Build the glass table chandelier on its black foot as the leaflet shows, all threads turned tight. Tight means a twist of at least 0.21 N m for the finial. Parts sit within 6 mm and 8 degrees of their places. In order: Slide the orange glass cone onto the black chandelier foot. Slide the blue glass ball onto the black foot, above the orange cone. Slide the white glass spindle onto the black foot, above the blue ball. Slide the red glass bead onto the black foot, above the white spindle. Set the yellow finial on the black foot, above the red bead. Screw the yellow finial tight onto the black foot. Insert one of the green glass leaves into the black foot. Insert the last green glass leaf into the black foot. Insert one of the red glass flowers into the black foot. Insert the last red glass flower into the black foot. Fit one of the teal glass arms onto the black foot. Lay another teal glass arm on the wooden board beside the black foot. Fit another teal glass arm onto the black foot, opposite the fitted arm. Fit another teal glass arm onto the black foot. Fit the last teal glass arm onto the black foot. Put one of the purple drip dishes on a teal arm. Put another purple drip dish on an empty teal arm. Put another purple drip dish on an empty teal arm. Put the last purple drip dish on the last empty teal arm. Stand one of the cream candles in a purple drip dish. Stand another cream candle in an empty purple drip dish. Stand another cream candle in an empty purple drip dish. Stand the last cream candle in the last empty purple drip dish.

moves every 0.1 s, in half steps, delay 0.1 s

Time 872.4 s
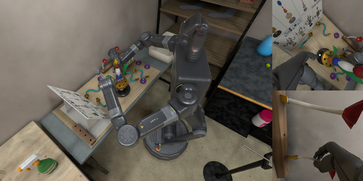C553 R441715526527533590412471537002t515538624i523556625m506553625r490541557l479541552e513676510 L455698408551551569562422512096t515512623i523394624m506394625r490460566l478461560e483663308

R505440486474514429500 L425536472486506507500
R509450478468510422500t502519493r499501499l500501500 L431534474488504507500
R516458471462504422500e471456476 L441530477490504507500
R522466463458498424500 L459520484492504506500
R526472459454492430500 L482508491
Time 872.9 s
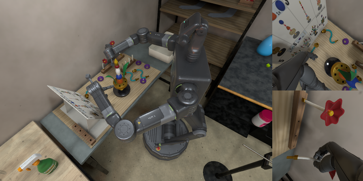C553 R445703519554529579419543540002t515538624i523556625m506553625r490543556l478542551e507665505 L438707402552560561566427516096t515512623i523394624m506394625r490460566l478461560e480664314

R528478457449486431500 L498500498
R528480455445480435500e487476485
R524480453441476441500e485456485
R521482449439472447500e487444485
R517482449436468455500e489442487
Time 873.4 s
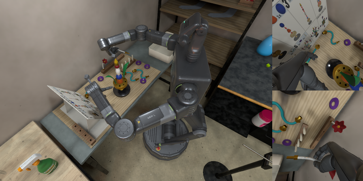C553 R451699507557534574455589493002t515538624i523556625m506553625r490543556l478542551e504656502 L438708402551561561567427517096t515512623i523394624m506394625r490460566l478461560e480665314

R515482449432464458500e493448486 Le500500502
R511482450430462466500e497458488
R509484450427462474500e498476492
R506484452427460480500e496494494
R504484452427458486500 Le498494502
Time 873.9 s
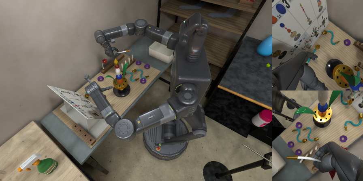C553 R453695492544567560498568426002t515538624i523556625m506553625r490543556l478542551e503647500 L438708402551561561567427517096t515512623i523394624m506394625r490460566l478461560e480665314

R504486454426458494500
R504488456424460500500
R502488460424460506500
R500488460425462514500
R502490460425464520500e507530514
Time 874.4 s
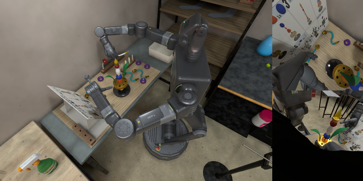C553 R452694479525596516529509405002t515538624i523556625m506553625r490543556l478542551e504653502 L438708402551561561567427517096t515512623i523394624m506394625r490460566l478461560e480664314

R502492460425466524500e509530514
R500492462426468530500
R500494462426472534500
R502496462428476538500
R502498462430480542500
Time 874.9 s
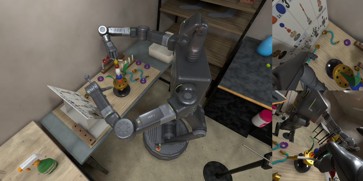C553 R450692467499590456558464426002t515538624i523556625m506553625r490543556l478542551e508664507 L438708402551561561567427517096t515512623i523394624m506394625r490460566l478461560e480664314

R500500462430484546500
R500500460429488550500
R500504458431494551500
R500506456435498551500e524570495
R500510458450500541500e514554491
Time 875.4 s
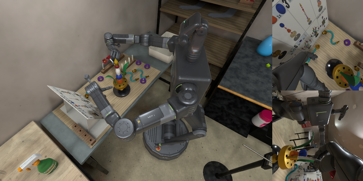C553 R449692455473542413580459456002t515538624i523556625m506553625r490543556l478542551e515682509 L438708402551561561567427517096t515512623i523394624m506394625r490460566l478461560e480664314

R498516464475500521500
R499516474
R501508488500500500500t501519493i498488495m500492496
hold
hold
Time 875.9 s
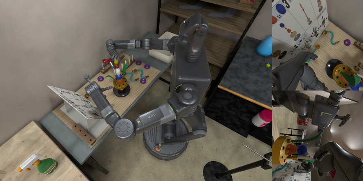C553 R448694451471534411582461458002t514537624i524555625m506553625r490543556l478542551e515686507 L438708402551561561567427517096t515512623i523394624m506394625r490460566l478461560e480664314

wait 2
Rl501499501
hold
Rl501499501
Rl501499501
hold
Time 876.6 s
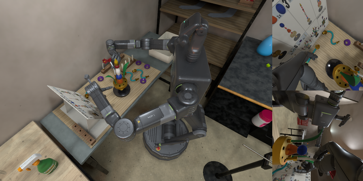C553 R448694451471535411582461458002t514537624i524555625m506553625r490543556l479540552e515686507 L438708402551561561567427517096t515512623i523394624m506394625r490460566l478461560e480664314

Rl501499501
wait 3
R502502494504508494500
R504506492509514488500e518518509
R504506494507512490500e516518505
R504500498
hold
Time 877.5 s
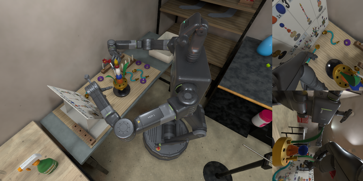C553 R448696450467540414577458451002t514537624i524555625m506553625r490543556l479540552e518689508 L438708402551561561567427517096t515512623i523394624m506394625r490460566l478461560e480664314

hold
hold
hold
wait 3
R502502500500502500500
hold
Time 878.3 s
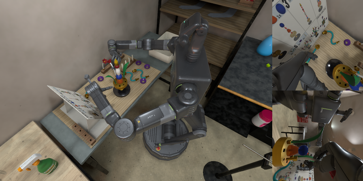C553 R448696450467540415576458451002t514537624i524555625m506553625r490543556l479540552e518689509 L438708402551561561567427517096t515512623i523394624m506394625r490460566l478461560e480664314

R502504498
R502502498
R502504498
R502504498
R504506498
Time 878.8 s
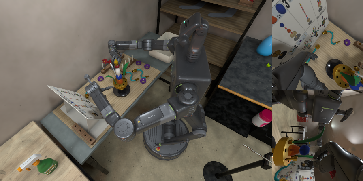C553 R448698450467540415576458451002t514537624i524555625m506553625r490543556l479540552e519690508 L438708402551561561567427517096t515512623i523394624m506394625r490460566l478461560e480664314

R504506498
R502506500
R502506500
R502506498
R502504498
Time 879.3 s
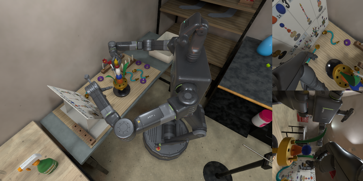C553 R448700450467540414576458451002t514537624i524555625m506553625r490543556l479540552e519691508 L438708402551561561567427517096t515512623i523394624m506394625r490460566l478461560e480664314

hold
hold
hold
R502504500
R502512500
R502514498
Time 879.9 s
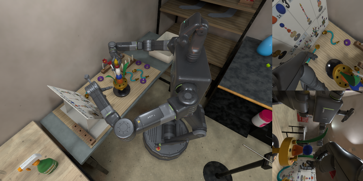C553 R448701450467540415576458451002t514537624i524555625m506553625r490543556l479540552e519691507 L438708402551561561567427517096t515512623i523394624m506394625r490460566l478461560e480664314

R502510498
R502504498
hold
hold
R504498500t501515495i498492497m499494497l500499501 L487460481490496505500
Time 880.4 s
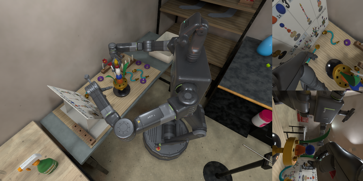C553 R448703450467540415576458451002t514537624i524555625m506553625r490543556l479540552e519692507 L438708402551561561567427517096t515512623i523394624m506394625r490460566l478461560e480664314

Rt500505499i499497499m500498499 L472422465481494511500
R504496502t500499500i500501500m500501500l500501500 L464402456475494515500
R504494504t500499500i500501500m500501500l500501500 L466408456475494515500
R507490512t500499500i500502500m500502500 L466406456473494515500
R513486525t500498500i500502500m500502500l501500500 L466406456473494515500e499430522
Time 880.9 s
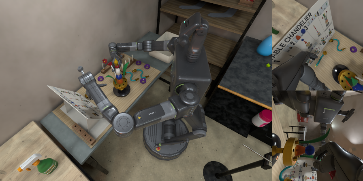C553 R449703452467540415576458451006t514534625i524556625m506555626r490543556l478540553e519692508 L429687391540577549573441534096t515512623i523394624m506394625r490460566l478461560e479649316

R520478541t500495499i500506500m500507499r500499501l501500501 L466406458473494515500e503430524
R522474547t501492499i500508500m500510499r500499502 L466406458475494513500e502434530
R514482533t501495500m500508500r500498506l501498503 L466406458473494513500
R507492512r500499504l500499505 L466410456473494513500
L468420460475494513500
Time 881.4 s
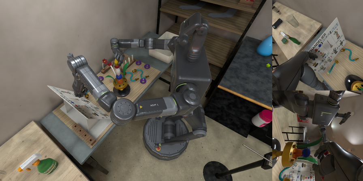C553 R452699460467540415576458451023t515528624i524565625m506565625r490541561l479539556e523689512 L419663379528591531576459550096t515512623i523394624m506394625r490460566l478461560e480632324

Rr500500502 L474432467479496511500
Rr500500502l501500502 L485458479
Rr500500502
Rr500500502 L502498496
Rr500500502
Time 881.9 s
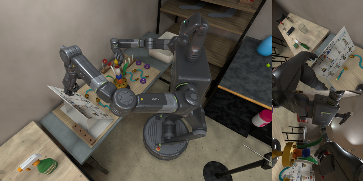C553 R452699460467540415576458451023t515528625i524565625m506565625r490541564l479539559e523689512 L414654375523595523577468555096t515512623i523394624m506394625r490460566l478461560e480626329

Rr500500502
hold
B500500499
B500499492
B499497480
B498494465
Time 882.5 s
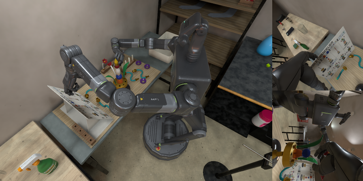C553 R454699463464540416575458449023t515528625i524565625m506565625r490541565l479539559e526689514 L414654379524594523579468553096t515512623i523394624m506394625r490460566l478461560e479626331

B497492452
R504498502500500500500 B497490440
R504498502 B496489433
B496488428
B495488426
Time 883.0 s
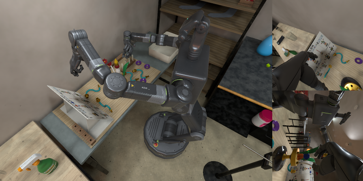C553 R476699495445540427560458432023t515528625i524565625m506565625r490541565l479539559e555689525 L417654423529594516589468532096t515512623i523394624m506394625r490460566l478461560e468626357

B496489427
B496490433
L500498496500498500500 B497491441
B497492452
B498494464
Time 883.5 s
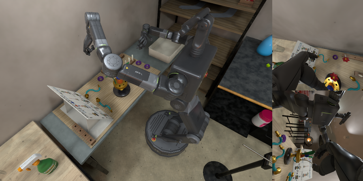C553 R503699517430540441543458420023t515528625i524565625m506565625r490541565l479539559e587689528 L429654460531595509594468512096t515512623i523394624m506394625r490460566l478461560e464626386

B499496478
L500498494 B500498490
B500498490
B501497478
B502494462
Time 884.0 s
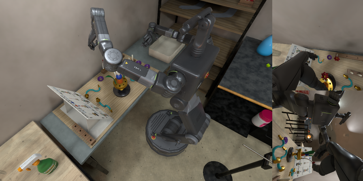C553 R509699521427540445539458418023t515528625i524565625m506565625r490541565l479539559e597689528 L432654468532594508594468507096t515512623i523394624m506394625r490460566l478461560e464626395

B502491448
B502489438
B502488432
B502487427
B502488427
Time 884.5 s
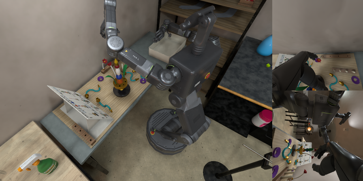C553 R540699539416540463519458411023t515528625i524565625m506565625r490541565l479539559e627689525 L453654506533595500593468485096t515512623i523394624m506394625r490460566l478461560e467626426

B502488430
B502489436
B502491444
B501493455
B501495470
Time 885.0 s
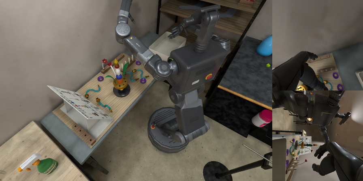C553 R574699548410540484497458409023t515528625i524565625m506565625r490541565l479539559e654689515 L482654536531595492587468463096t515512623i523394624m506394625r490460566l478461560e476626454

B500497484
hold
hold
hold
hold
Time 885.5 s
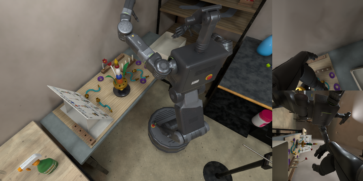C553 R576699548409540486496458409023t515528625i524565625m506565625r490541565l479539559e657689513 L484654537532595492587468462096t515512623i523394624m506394625r490460566l478461560e477626458

hold
hold
hold
hold
L497500488i500502501
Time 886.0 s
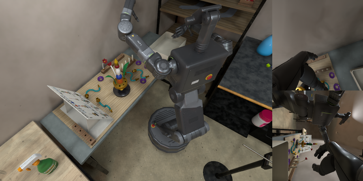C553 R577699548409540486496458409023t515528625i524565625m506565625r490541565l479539559e657689513 L484654538532595492587468462096t515512623i523394624m506394625r490460566l478461560e477626458

L490506451500504496500t500494501i500509501m500506500
L482512413499512488500t500489501i500514501m500512500
L465518394500530468500t500489501i501512500m500512500
L453524395503548448500t500488500i501510500m500512500
L441528401509556438500t500488500i500511500m500512500
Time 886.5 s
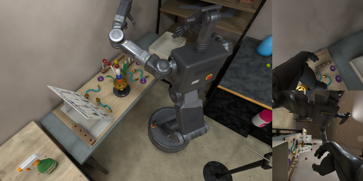C553 R577699548409540486496458409023t515528625i524565625m506565625r490541565l479539559e657689513 L479658518547587484569452446076t515499624i524410625m506407625r490460566l478461560e460635440

L435532407517556435500t500488500i500512500m500512500e439570401
L428534410525548435500t500487500i500511500m500512500
L422534412531538438500t500489500i500512500m500512500
L416536416537528442500t500490500i500507500m500512500
L414536420543518448500t500491500i500506500m500505500
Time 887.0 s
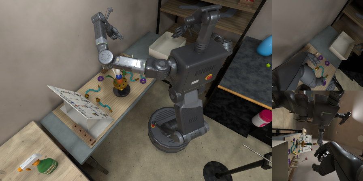C553 R576699548409540486496458409023t515528625i524565625m506565625r490541565l479539559e657689513 L461666495579556476512447416039t515481624i524428626m506427625r490460566l478461560e449653416

L414536420548508452500t500497500i500504500m500505500
L414536422550498459500t500497500
L414538422550488464500t500498499i500503499m500502499l501500499
L414540424550480470500t501487497i499506498m500506498r500500498l501500498
L417544430549472480500t500499500i500501500m500501500r500500499l501500500
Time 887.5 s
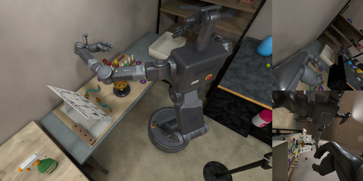C553 R576699548409540486496458409023t515528625i524565625m506565625r490541565l479539559e657689513 L436677474596529503506491401020t516470623i523436624m506434624r490460565l479461559e448664398

L419550438547466488500t500493499i500503500m500504500r500500499l500500499e506540458
L426558454540464494500t499505501i500496501m500497501r500500501l500500501e511550473
L437564471534462498500e513560483
L446574489530458504500e519568483
L452586506527450511500t500502501e525576479
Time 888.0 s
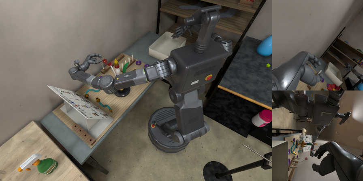C553 R576699548409540486496458409023t515528625i524565625m506565625r490541565l479539559e657689514 L419691467590520540536521409027t515474624i523432625m506432625r490460566l479461560e451677391

L463594526525444519500e531582474
L474594543521442525500e543590472
L485588551515442527500e553598479
L495576552509446528500e561600491
L500552540505460524500e552578501
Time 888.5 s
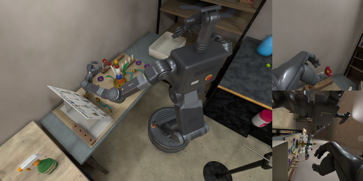C553 R576698548409540486496458409023t515528625i524565625m506565625r490541565l479539559e657689514 L411716480551527582568547443028t515475625i523432625m506432625r490460566l479461560e463700385

L503524522501480512500e528542503
hold
hold
hold
hold
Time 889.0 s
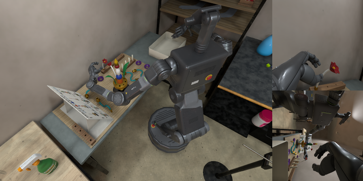C553 R576699548409540486496458409023t515528625i524565625m506565625r490541565l479539559e657690514 L410718482546528584569549447028t515475625i523432625m506432625r490460566l479461560e466706386

hold
hold
hold
L502496500
L504494502
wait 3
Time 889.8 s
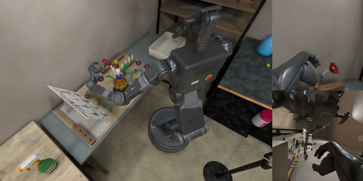C553 R576699548409540486496458409023t515528625i524565625m506565625r490541565l479539559e657690514 L411718482546528584569549446028t515475625i523432625m506432625r490460566l479461560e466705386

L515504517500500502500
L526508533e519526521
L530510540e523532527
L522508535500498500500e519526527
L517506527e513518519
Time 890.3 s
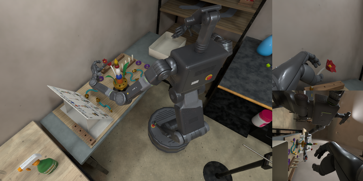C553 R576699548409540486496458409023t515528625i524565625m506565625r490541565l479539559e657689514 L415720490545528585569549447028t515475625i523432625m506432625r490460566l479461560e470711390

L511502517
L508500506
hold
L502498498
hold
hold
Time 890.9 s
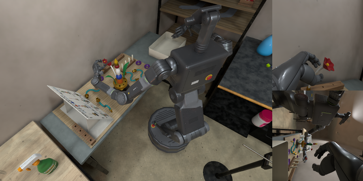C553 R576699548409540486496458409023t515528625i524565625m506565625r490541565l479539559e657689514 L416721492545528585569549447028t515475625i523432625m506432625r490460566l479461560e471712392

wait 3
L500498496
hold
L502496498
hold
hold
Lt500494500i500505500m500505500
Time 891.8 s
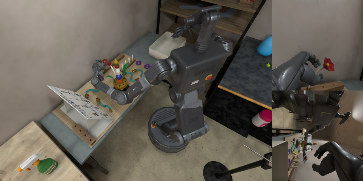C553 R576699548409540486496458409023t515528625i524565625m506565625r490541565l479539559e657689514 L416721492545528585569549447028t515474625i523432625m506432625r490460566l479461560e471712392

hold
Lt500494500i500505500m500505500
Lt500495500i500505500m500505500
Lt500495500i500505500m500505500
Lt500495500i500505500m501505500
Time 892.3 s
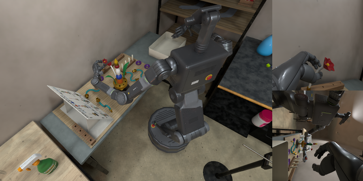C553 R576699548409540486496458409023t515528625i524565625m506565625r490541565l479539559e657689514 L416721492545528585569549447010t515465625i523441626m506440625r490460566l479461560e471712392

Lt500495500i500505500m501505500
Lt500495500i500505500m500505500
Lt500500499i500506500m500501500
Lt501494498i500503499m499503499
Lt501485495i499505497m499506497r500500498l500500498
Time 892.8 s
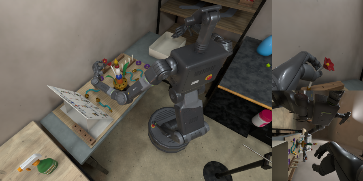C553 R576699548409540486496458409023t515528625i524565625m506565625r490541565l479539559e657689514 L416721492545528585569549447006t515465625i524445626m506443626r490460566l479461560e471712392

Lt502478492i498507496m499509495r500500497l501500497
Lt502478491i498508496m500510495
Lt503479492i498509497r500500497l501499497
Lr500500497
Lt502481493l500500498
Li498509496r500500497l500500498
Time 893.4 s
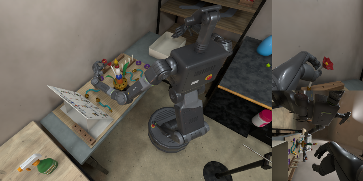C553 R576699548409540486496458409023t515528625i524565625m506565625r490541565l479539559e657689514 L416721492545528585569549447003t515462624i524445625m507443625r490460560l479460555e471712392

L502494498
L502474498t502480492r500499497l500499498
L502452496
L505438482e496488470
L508436462r500499498l500499498e500490454
L511426438
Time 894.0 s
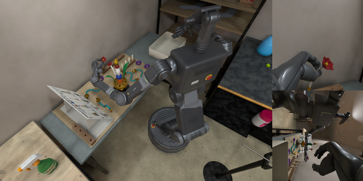C553 R576699548409540486496458409023t515528625i524565625m506565625r490541565l479539559e657689514 L417710488545528585569549447002t515462624i524446625m507443626r490459557l478459552e470710385

L514420423
L516414417i498508497r499498499
L518416417
L516414417
L516416417e515464433
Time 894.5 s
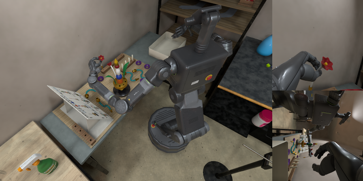C553 R576699548409540486496458409023t515528625i524565625m506565625r490541565l479539559e657690514 L420690467544529585569549447002t515462624i523445625m507443626r490457556l478458551e472702364

L520418417e521466437
L524420415e527472441
L530422413m498511494e533480446
L538426414e539488448
L550434414502502500500
